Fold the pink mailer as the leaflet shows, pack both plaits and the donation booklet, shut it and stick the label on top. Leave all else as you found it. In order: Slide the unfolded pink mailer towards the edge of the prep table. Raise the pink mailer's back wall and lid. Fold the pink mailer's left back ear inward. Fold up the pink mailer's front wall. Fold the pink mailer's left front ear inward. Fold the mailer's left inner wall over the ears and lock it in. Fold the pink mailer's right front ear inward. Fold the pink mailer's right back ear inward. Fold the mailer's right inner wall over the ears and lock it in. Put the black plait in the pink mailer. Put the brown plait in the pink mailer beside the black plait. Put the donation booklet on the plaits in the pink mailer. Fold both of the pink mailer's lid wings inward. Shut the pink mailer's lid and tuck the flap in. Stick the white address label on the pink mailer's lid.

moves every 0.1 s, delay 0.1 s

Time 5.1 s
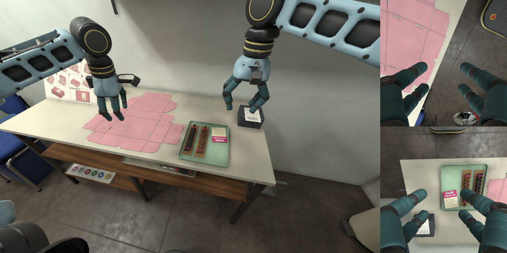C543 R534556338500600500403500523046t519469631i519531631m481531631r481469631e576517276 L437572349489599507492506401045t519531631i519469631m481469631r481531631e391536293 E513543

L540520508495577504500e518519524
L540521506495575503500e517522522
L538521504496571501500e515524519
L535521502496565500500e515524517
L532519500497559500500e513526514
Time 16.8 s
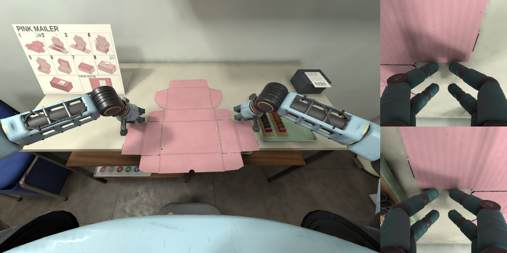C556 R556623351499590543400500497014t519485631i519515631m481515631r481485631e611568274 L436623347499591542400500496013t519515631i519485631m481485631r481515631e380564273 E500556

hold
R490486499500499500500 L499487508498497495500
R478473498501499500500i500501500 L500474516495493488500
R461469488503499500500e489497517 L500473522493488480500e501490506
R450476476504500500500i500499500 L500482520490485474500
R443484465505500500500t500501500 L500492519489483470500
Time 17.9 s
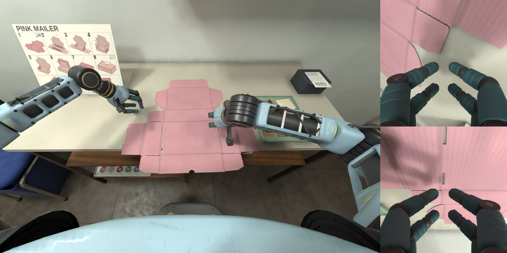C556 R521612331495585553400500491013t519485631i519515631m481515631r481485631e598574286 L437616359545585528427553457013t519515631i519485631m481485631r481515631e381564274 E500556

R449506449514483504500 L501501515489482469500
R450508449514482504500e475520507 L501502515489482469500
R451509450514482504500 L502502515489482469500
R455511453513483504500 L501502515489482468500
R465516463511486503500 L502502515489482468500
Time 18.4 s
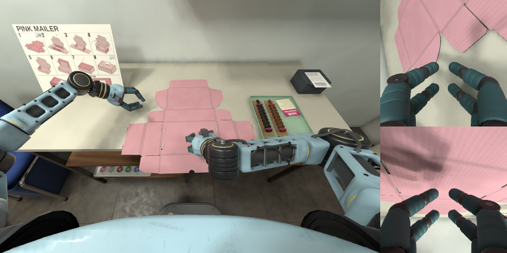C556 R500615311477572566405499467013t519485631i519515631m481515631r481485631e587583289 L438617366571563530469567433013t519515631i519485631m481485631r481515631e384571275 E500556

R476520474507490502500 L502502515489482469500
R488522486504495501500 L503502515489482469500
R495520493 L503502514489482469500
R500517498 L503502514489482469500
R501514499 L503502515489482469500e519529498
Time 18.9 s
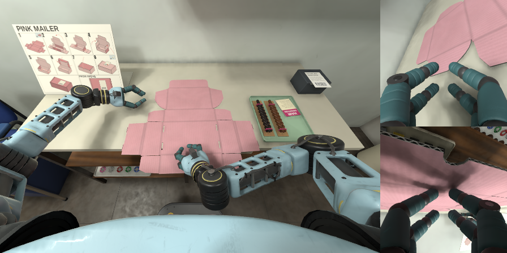C556 R493623304470567568408501460014t518485631i519515631m481515631r481485631e583588288 L439617373584533543517558420013t519515631i519485631m481485631r481515631e389581275 E500556

R501511500 L503503515489482468500e524535496
R501507500t501500500 L506503514489483470500e528537494
L518502509493489478500e526532494
L532500504e521523497
Rt500499500 L543498501500499494500e517515500
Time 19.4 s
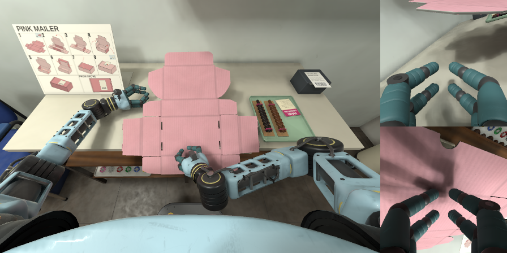C556 R493625304470567568409501459013t519486631i519515631m481515631r481485631e583589287 L446617379582508556550534421013t519515631i519485631m481485631r481515631e399593273 E500556

L547497499501501497500
Rt500498501 L549497499501502498500
R502498502500500501500t501492501i500506500m500506500r500494500 L546497499501502499500
R508485514502500501500t501480500i500515500m500515500r500485500 L533498499501501499500
R517472528504500502500t501477500 L518498499
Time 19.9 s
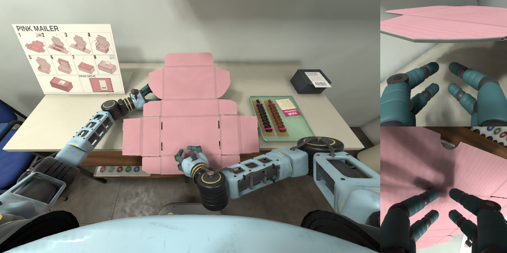C556 R494624305470567568409500459022t519481631i519520631m481520631r481480631e584588288 L463616379584505555550534420013t519515631i519485631m481485631r481515631e405597275 E500556

R527472540508500503500t500479500e538469496
R533481543509500504500t500490500m500505500r500495500e544469488 Li500499500
R529498533508500504500t499503500e536479484
R519511521t499507501
R509519510503500501500t500507500
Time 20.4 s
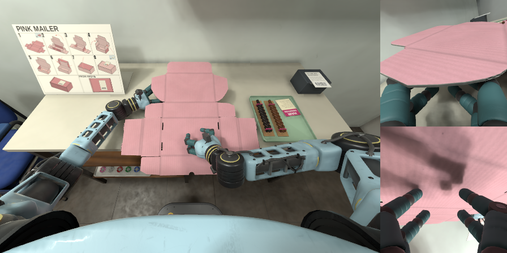C556 R504619320467558574409500459045t518468631i519530631m481530631r481470631e598578284 L464616379584505555550534420013t519515631i519485631m481485631r481515631e405598275 E500556

R504520504t500504500
R501517502
hold
Rt502500501
hold
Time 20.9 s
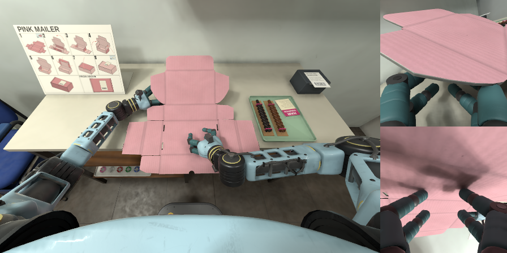C556 R505621321467557575409500460043t517470630i519530631m481530631r481470631e599579283 L464617379584504555550535421014t519515631i519485631m481485631r481515631e406598275 E500556

L501499500
Ri500501501
Rt502501501 Lt499500500
hold
hold
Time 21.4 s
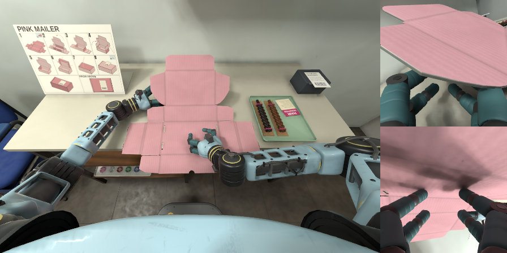C556 R505622321467557575409500459043t518470631i519530631m481530631r481470631e599579283 L464617379584504555550535421014t518515631i519485631m481485631r481515631e406598275 E500556

Ri500502501
Rt502500501 L501496498503502502500
L502491494510507504500t501500501
L503485490518512507500
L503482487523515508500
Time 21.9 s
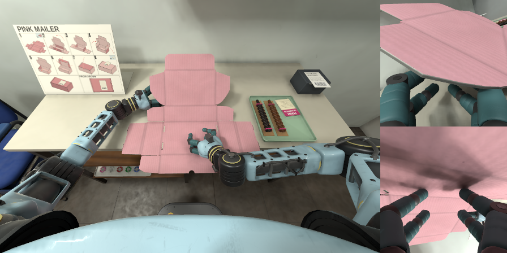C556 R505622321467557575409500459043t518471631i519530631m481530631r481470631e599579283 L465614377587502549543544421013t518514632i519485631m481485631r481515631e406598276 E500556

L502481485525516509500
L502482484525516508500t500501500
L502484482526516508500
Rt502499500i500502501 L503486481526516507500t500501499e499492508
L503488479527515507500
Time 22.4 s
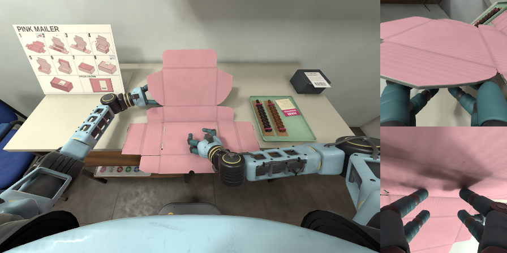C556 R505622321467557575409500459043t518470631i519530631m481530631r481470631e599579283 L466607369596499527518578439013t519514631i519485631m481485631r481515631e407595279 E500556

Ri500502502 L503490478527515506500
L503492476527514506500t500502500
L503494475528514506500
Rt502499500 L503495474528513505500
L503497473529512505500t500503501
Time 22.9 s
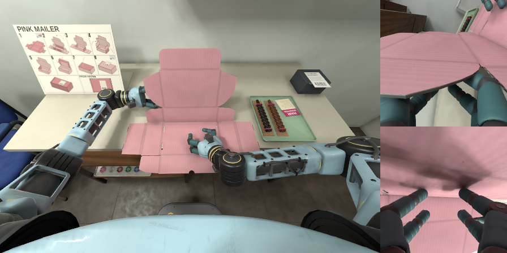C556 R505622321466557575409500459043t519470631i519529631m481530631r481470631e599579283 L468603360600500509502595469013t519514630i519485631m481485631r481515631e406594280 E500556

L503498472529511504500
Ri500503501 L504498471530509504500
Ri500504501 L503497470530508503500i500501500e488504484
L503498469531506503500e485505480
L502498467531505503500
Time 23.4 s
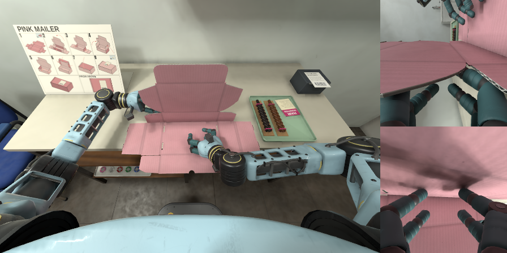C556 R505622321466557575409500458043t519470631i519529631m481530631r481470631e599579283 L469602347600506497495598517014t518515631i519485631m481485631r481515631e402596274 E500556

Ri500504501 L502500463531504504500
L502502459530504505500t500502501
L502506455530504506500
L502507460526504505500
Ri500505502 L502506473517503503500
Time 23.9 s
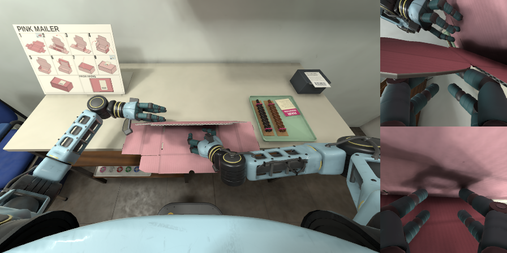C556 R505622322466557575409500459043t519470631i519529631m481530631r481470631e599579283 L470604332599514496490584554016t518517632i519485631m481485631r481515631e395598261 E500556

Lt501498499
hold
Lt501497499
Ri500505501
Ri500506501 L500499501498500500500
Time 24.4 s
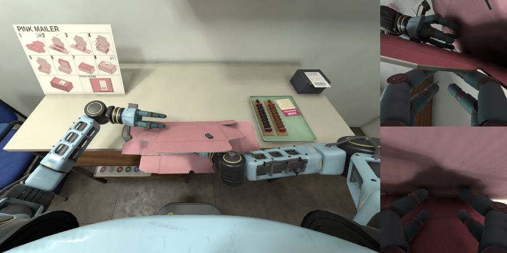C556 R505621321466557575409500458043t519470631i519529631m481530631r481470631e599579283 L470604329599516496490579560015t518516631i519485631m481485631r481515631e394598258 E500556

Rt502500501 L498496516489497498500t501497499
L495492534478494496500e507495524
L493490547470490495500
L492492552466489496500
Rt502499500 L491498550465488498500t500501500
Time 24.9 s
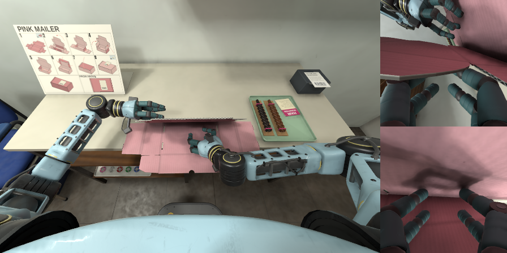C556 R505622322466557575409500459043t519471631i519530631m481530631r481470631e599579283 L467601343599510501490595530011t519513630i519485631m481485631r481515631e396597267 E500556

L491505548465488500500
L488512545465487502500t499501501
L485517542467486504500t499501501
Rt502498500 L472521538473484509500
L460525532481483514500
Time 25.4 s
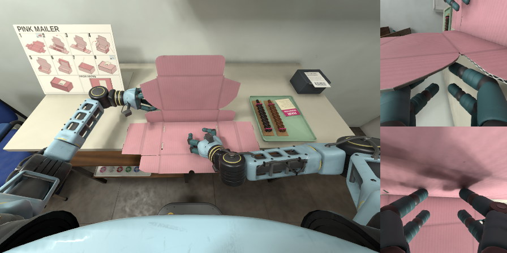C556 R505622321466557575409500459043t519470631i519530631m481530631r481470631e599579283 L460607361597519513483597483013t518515631i519485631m481485631r481515631e400592277 E500556

Ri500506501 L457526519493485521500e479483496
L465527503502489526500
L482523480507495528500
L498519459507499527500
L511512442504502520500
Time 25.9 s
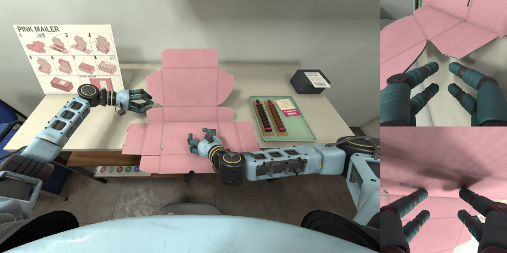C556 R505622321466557575409500459043t519470631i519530631m481530631r481470631e599579283 L450617359584548525456588481013t518515631i519485631m481485631r481515631e389587270 E500556

L518506433501503513500
Ri500507502 L525503436500502506500e471478464
L532501445499499503500e479481472
L539501460499493501500e488488483
Rt502499501 L543500474499488500500e495496492
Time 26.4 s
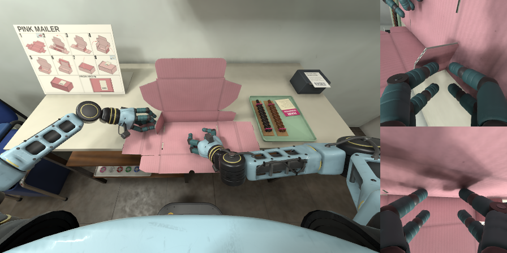C556 R505622322466557575409500458043t519470631i519529631m481530631r481470631e599579283 L461620334576558528445581480012t518515631i519486631m481485631r481515631e378579256 E500556

L543499489500483499500i500499500e503506501
L541498501500480499500
L536498512500480498500
Ri500508502 L529498519500482498500
L518498518501487499500
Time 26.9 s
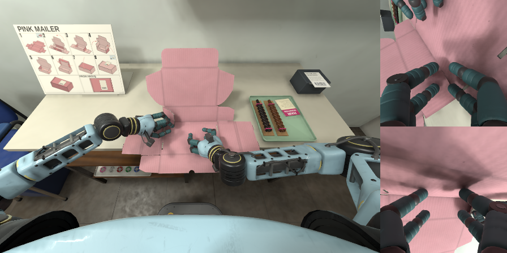C556 R505621322466557575409500459043t519470631i519530631m481530631r481470631e599579283 L475619336568558545452582468013t518515631i519485631m481486631r481515631e383586258 E500556

hold
Rt502498500i500508501 L503500505
hold
hold
hold
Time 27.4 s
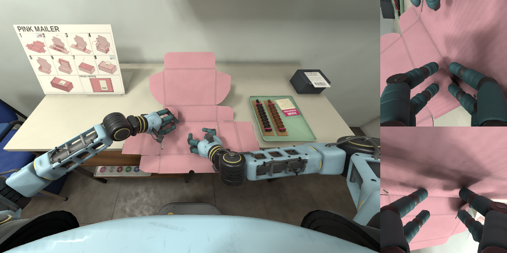C556 R505621322466557575409500459043t519470631i519530631m481530631r481470631e599579283 L477619339565557550454582465013t518515631i519485631m481485631r481515631e385589260 E500556

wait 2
L499502502
hold
Rt501497500
L500501502
Lr500501500
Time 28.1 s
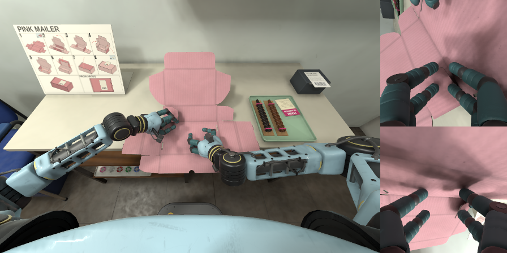C556 R505622322466557575409500459043t519470631i519529631m481530631r481470631e599579283 L477619339565557550454582465013t518515631i519485631m481485631r481514631e385589260 E500556

Ri500509502
hold
Rt502498501 L496500496500502500500r500502501
L481496481500511498500
Ri500510501 L464492467501519496500e463450475
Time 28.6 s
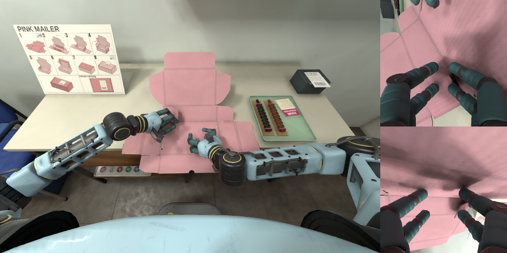C556 R505622322466557575409500458043t518470631i519530631m481530631r481470631e599579283 L476619338566557549454582466013t518515631i519485631m481485631r481515631e383586259 E500556

L451487463504521490500e463447461
Rt502496501i500510501m500501500r500499500 L445483468507518485500r500499500e473459454
R500502503496502499500t502491501i500516501m500506500r500494500 L447482472509514481500e482468454
R500491506492504498500t502490500i500517500 L451483473510511479500e490480456
R500481509487507497500t502489500i500517500 L456484470510508478500e502504449
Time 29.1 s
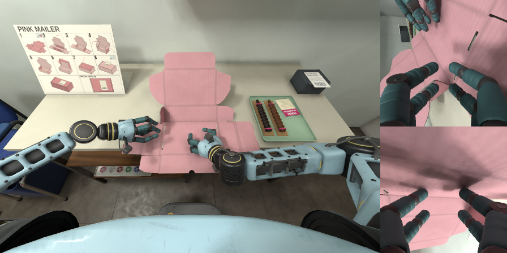C556 R505621322468560573408500460056t519467632i519539632m481533631r481467631e599578284 L455613322586539532464592484013t518515631i519485631m481485631r481515631e372569241 E500556

R500480510481509496500t501492500i500502500m500502500r500498500 L460487458510503478500e520532427
R499485509474511494500t499501500i500493500 L463493442510497479500e543549404
R498493509469512493500t498504500i500490500 L473504428509490482500e569551391
R497498510467512493500 L488513423508485485500e594541391
R497501511466512493500t499503500 L505521423506482488500e615527402
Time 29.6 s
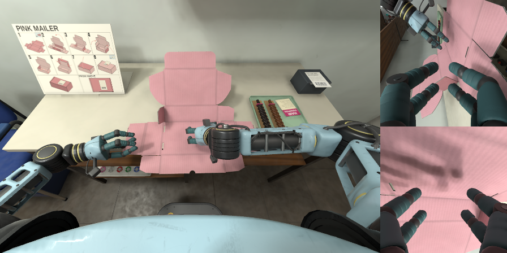C556 R506617326482582555404496474059t519463631i519538632m481535631r481465631e591573293 L443610303592511538489599496013t518515631i519485631m481485631r481515631e391585204 E500556

R497503511465513493500 L518525426505480490500e631511420
R498504511466512493500 L530533436505479491500e633502445
R497506510468511494500 L540540450505480492500e616495470
R498511508475509495500 L549546471505483493500e587499492
R498518506482507496500 L555550489505486494500e557506506
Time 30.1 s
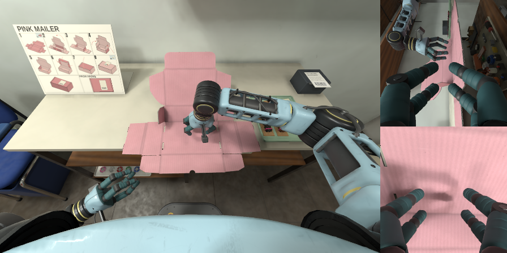C556 R504619330497599512400498493055t518465631i519536632m481535631r481465631e577572300 L452622277577495564504600503013t518515631i519485631m481485631r481515631e439587182 E500556

R499522503490504498500 L558553502504488495500e541515516
R499521501 L558551511504489496500e526520520
R500515500499501500500 L555535527502491498500e512521520
L548516542501493499500e501521519
L532504539e497516513
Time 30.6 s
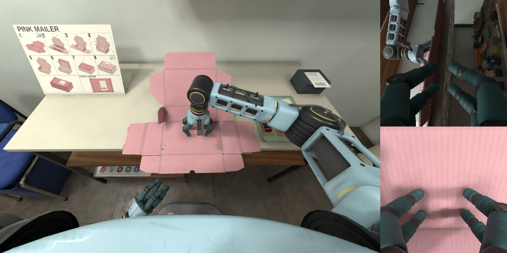C556 R504625332500600500400500498055t518464631i519536631m481535631r481465631e573574301 L474641282564485575510599511013t518515631i519485631m481485631r481515631e450595190 E500556

L517500524499498501500e497509507
Le498502501
L502499503
Rt500501500
hold
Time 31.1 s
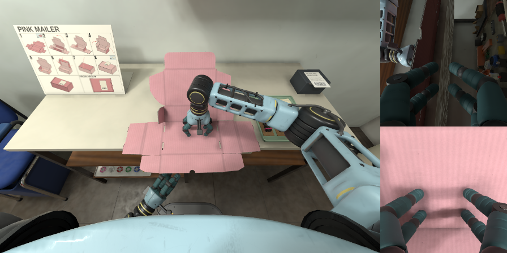C556 R504625332500600500400500498055t518464631i519535631m481535631r481465631e573574301 L480641290562486577509599511013t518515631i519485631m481485631r481515631e449597192 E500556

Rm500501500 L500493500499501500500
R501509499 L500477498497503502500
R501510499 L499463499496506504500
L496455505494508505500
Rt501501500i500499500 L494453513493512506500e454494491
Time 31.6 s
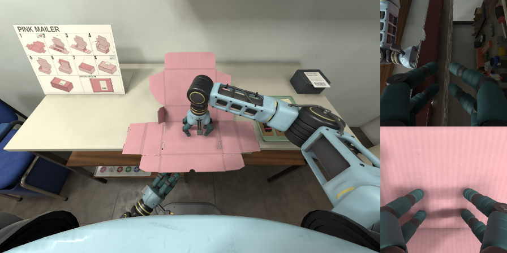C556 R504625332500600500400500498055t518464631i519536631m481535631r481465631e574574301 L480634289566490575506600507013t518515631i519485631m481488630r481515631e445593187 E500556

L492456519493517507500m500496501
Ri500499500 L491461522494522508500m500495501
L492468523494525507500m500492502
L493475523492524505500m500487504
L494482522486520502500m500485505
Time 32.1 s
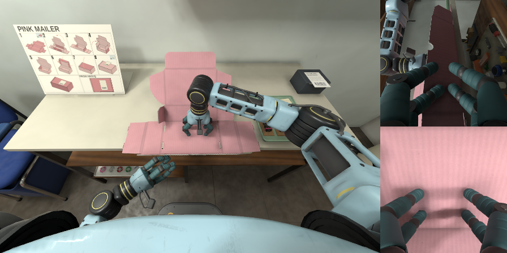C556 R504625332500600500400500498055t519465631i519536631m481535631r481465631e574574301 L477617297586505551496600496013t518515631i519485631m481493628r481515631e417598196 E500556

Rr500499501 L494488521480515501500m500485505
Rt500501501 L495492520475510500500m500486504
L496495519473507499500
Ri500498501 L497498518472504499500
Rm500501501 L497500518473502498500
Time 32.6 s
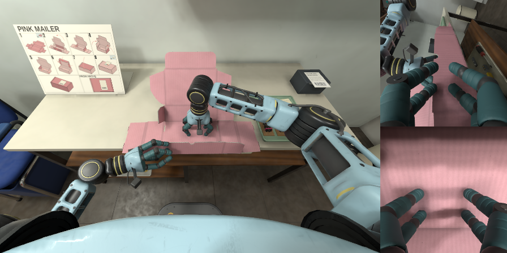C556 R504625332500600500400500498055t519465631i519536631m481535631r481465631e574574301 L476613303593517533494595468013t518515631i519485631m481480632r481515631e401601214 E500556

L497502518473499498500m500498501
L497504518474498498500m500502500
L497504518474497498500m500507499
Rr500499500 L498505518474497498500m500508498
L498505518474496498500m500509498
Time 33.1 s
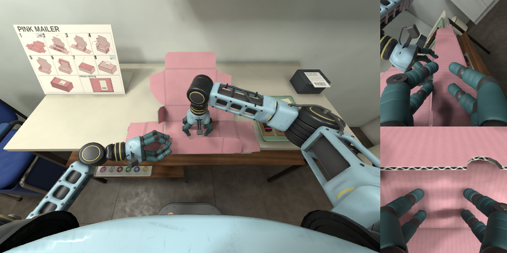C556 R504625332500600500400500498055t519465631i519536631m481535631r481465631e574574301 L475614310593526525497574433013t518515631i519485631m481479633r481515631e395601226 E500556

L498506515478497498500m500508497r500500499
L498505511486497499500m500508498
L498504507493498500500m500507498
Lm500507498
Rr500498500 Lm500507497r500497499
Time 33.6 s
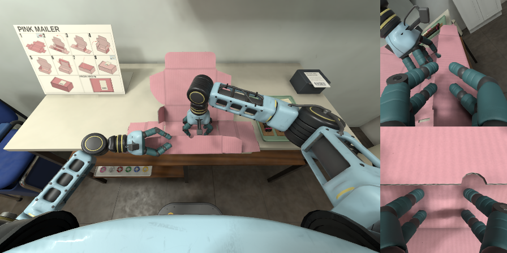C556 R504625332500600500400500498055t519465631i519536631m481535631r481465631e574574301 L475614313593529522501559420013t518515631i519485631m481483632r481517631e394601231 E500556

Ri500497500m500501500 Lm500508497
Lr500496499
L498505500
L498505498m500508498r500495499
Lm500509497
R501507499t500495500i500502500m500506500r500494500 L499504499r500499500
R501489499t500486500i500512501m500515500r500484500 Lm500510497
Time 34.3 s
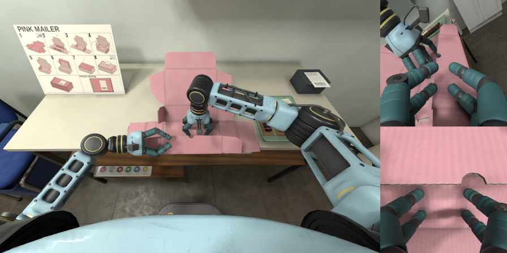C556 R504625332500600500400500498055t519465631i519536631m481535631r481464631e573574301 L475614312593529522501560420013t518515631i519485631m481482632r481513631e394601230 E500556

R502467498500498500500t500484500i500514501m500518500r500482500 Lm500511497r500502501
R502454496501491500500i500513500r500488500 Lm500511497
R502454492501482500500t500498500i500505500m500503500r500498500 L499503499499500500500m500510497
R502470489500474500500t500502500i500501499m500498500r500503500
R501483488500468500500m500496500
